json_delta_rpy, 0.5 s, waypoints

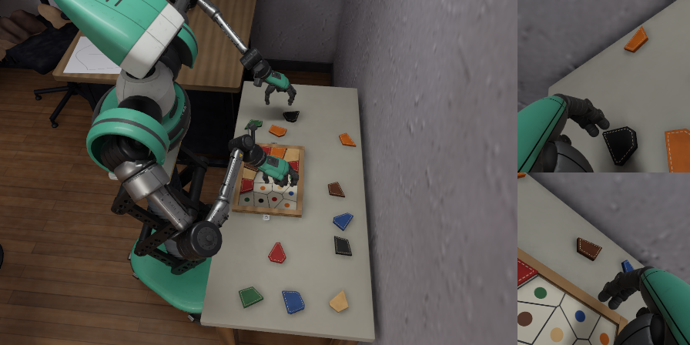R 403 -29 82, 10 -1 -100, 99 -4 10, 70, tips 15 4 125, 24 90 126, 6 89 125, -10 40 66, -21 39 59. L 376 338 103, 1 -1 -100, -99 -15 0, 70, tips 15 -4 124, 24 -89 125, 6 -89 126, -10 -41 66, -21 -39 60. Base. Camera 409 -847 1196, -6 60 -79, 100 9 0

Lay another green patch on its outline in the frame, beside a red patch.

{"right": {"position": {"x": 0.0, "y": 1.3, "z": 0.0}, "rotation": {"roll": -0.1, "pitch": 0.0, "yaw": 0.0}, "thumb": {"thumb_x": -0.4, "thumb_y": 0.4, "thumb_z": 0.0}, "index": {"index_x": 0.0, "index_y": -0.7, "index_z": 0.0}, "middle": {"middle_x": 0.0, "middle_y": -0.3, "middle_z": 0.0}, "ring": {"ring_x": -0.1, "ring_y": 0.0, "ring_z": 0.2}, "little": {"little_x": 0.7, "little_y": 0.2, "little_z": -0.4}}, "left": {"position": {"x": 0.0, "y": 1.3, "z": -0.5}, "rotation": {"roll": -0.1, "pitch": 0.0, "yaw": 0.0}, "thumb": {"thumb_x": 0.1, "thumb_y": 0.3, "thumb_z": 0.0}, "middle": {"middle_x": 0.0, "middle_y": -0.2, "middle_z": 0.0}, "ring": {"ring_x": -0.1, "ring_y": 0.0, "ring_z": -0.3}, "little": {"little_x": -0.6, "little_y": 0.2, "little_z": -0.7}}, "base": {"forward": -13.1, "left": -40.6, "turn_left": 0.0}}
